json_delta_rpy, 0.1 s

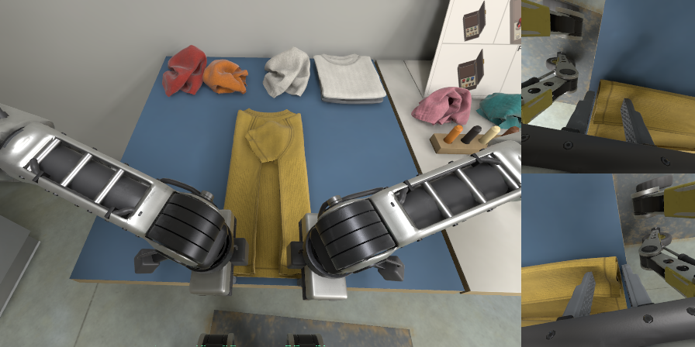R 234 -74 85, 11 10 -99, -99 2 -11, 39. L 238 54 85, 10 -11 -99, 99 -2 10, 39. Base. Head 0 55. Camera 112 0 543, 57 0 -82, 0 -100 0

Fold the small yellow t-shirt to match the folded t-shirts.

{"right": {"position": {"x": 0.0, "y": 0.4, "z": -2.1}}, "left": {"position": {"x": 0.0, "y": 0.1, "z": -2.1}}}
